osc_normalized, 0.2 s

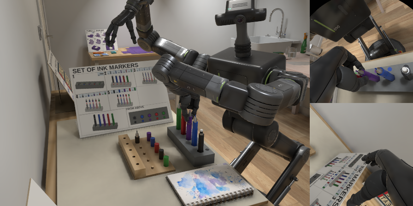R 450 -340 372, 0 0 -100, 100 0 0, 96, tips 15 -12 123, 21 106 124, 4 106 125, -13 107 122, -28 104 102. L 401 37 140, 0 -1 -100, 100 9 0, 4, tips 15 -34 124, 16 -60 125, 7 -45 63, -10 -42 56, -22 -41 51. Base. Camera 1026 709 536, -54 -77 -35, -81 58 -2

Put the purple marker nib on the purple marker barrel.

[-0.002, 0.000, 0.001, 0.000, 0.000, 0.000, -1.00, 0.000, 0.000, 0.000, 0.000, 0.000, 0.000, 0.000, 0.000, 0.000, 0.000, 0.000, 0.000, 0.000, 0.000, 0.000, -0.001, 0.001, 0.003, 0.005, 0.000, -0.595, 0.99, 0.000, 0.000, 0.000, 0.000, 0.000, 0.000, 0.000, 0.000, 0.000, 0.000, 0.000, 0.000, 0.000, 0.000, 0.000, 0.000, 0.000, 0.000]
